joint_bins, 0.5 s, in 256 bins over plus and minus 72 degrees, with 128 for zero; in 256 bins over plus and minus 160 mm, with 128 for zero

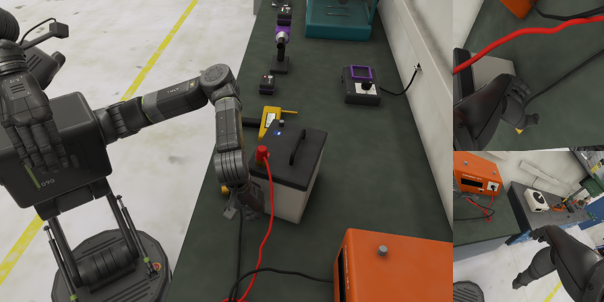R joints 150 7 -72 73 -81 113 -110, 369 27 1303, 0 0 -100, 100 0 0, 96, tips 15 -12 123, 21 106 124, 4 106 125, -13 107 122, -28 104 102. L joints -42 126 50 93 97 -95 81, 468 382 952, -41 -20 -89, -48 -78 40, 48, tips 15 -15 124, 21 -78 125, 4 -79 125, -12 -79 122, -28 -80 109. Torso joints 200. Camera 960 50 1731, -63 38 -68, 53 85 -1

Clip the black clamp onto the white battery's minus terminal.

128 128 128 128 128 128 128 255 128 128 128 128 128 128 128 128 128 128 128 128 128 128 128 122 127 127 123 130 133 124 93 128 122 128 128 135 128 128 133 128 128 136 128 128 135 128 128
